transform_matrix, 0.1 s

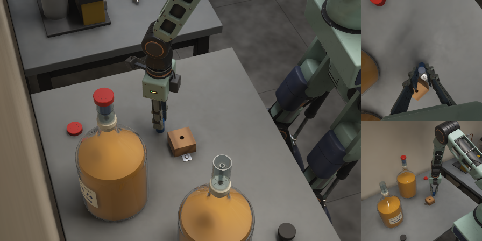R 507 -22 50, 0 1 -100, -51 -86 -1, 22. Base. Camera 735 969 1286, -17 -61 -77, -97 26 1
matrix: 0.862 -0.507 0.005 0.507 -0.507 -0.862 0.012 -0.022 -0.002 -0.013 -1.000 0.050; gripper: 0.022
base: 0.000 0.000 0.000

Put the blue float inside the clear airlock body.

matrix: 0.862 -0.508 0.006 0.507 -0.508 -0.862 0.013 -0.022 -0.002 -0.014 -1.000 0.062; gripper: 0.019
